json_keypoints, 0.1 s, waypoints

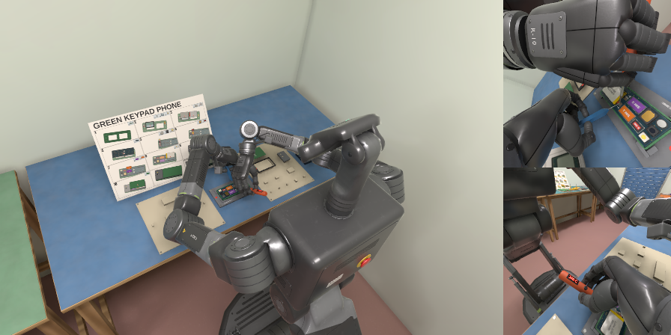R 359 -38 71, -49 -19 -85, -34 94 -1, 13, tips 15 32 124, 21 60 126, 4 60 125, -13 60 122, -28 56 109. L 518 -24 29, 15 -2 -99, 13 99 0, 2, tips 18 -34 106, 20 -57 108, 6 -45 63, -10 -43 56, -22 -42 51. Base. Camera -214 440 1015, 53 -42 -74, -54 -84 9
{"right": {"points": [418.0, -15.2, 173.1, 364.9, -53.3, 71.1, 353.8, -22.6, 70.7], "thumb": [15.0, 32.0, 124.2], "index": [20.6, 59.7, 125.8], "middle": [4.1, 59.7, 125.1], "ring": [-12.7, 59.6, 121.7], "little": [-27.9, 55.9, 109.1]}, "left": {"points": [500.3, -21.3, 147.2, 519.3, -13.2, 28.5, 516.5, -34.8, 28.6], "thumb": [18.0, -34.2, 106.5], "index": [19.6, -57.3, 107.8], "middle": [6.5, -44.6, 63.0], "ring": [-9.8, -42.5, 56.2], "little": [-21.9, -41.6, 50.9]}, "base": [0.0, 0.0, 0.000]}

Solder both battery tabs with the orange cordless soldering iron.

{"right": {"points": [418.8, -15.2, 172.7, 362.7, -47.3, 71.1, 355.9, -28.5, 70.9], "thumb": [15.5, 46.1, 120.0], "index": [20.2, 50.6, 122.8], "middle": [4.0, 55.6, 124.2], "ring": [-12.2, 58.2, 120.9]}, "left": {"points": [501.2, -18.2, 155.2, 520.0, -11.2, 36.5, 517.5, -31.0, 36.6], "thumb": [18.3, -39.6, 104.1], "index": [20.3, -50.8, 104.0], "middle": [6.5, -44.4, 63.6], "ring": [-9.8, -41.8, 57.7], "little": [-21.3, -41.7, 51.4]}, "base": [0.1, -0.1, 0.000]}
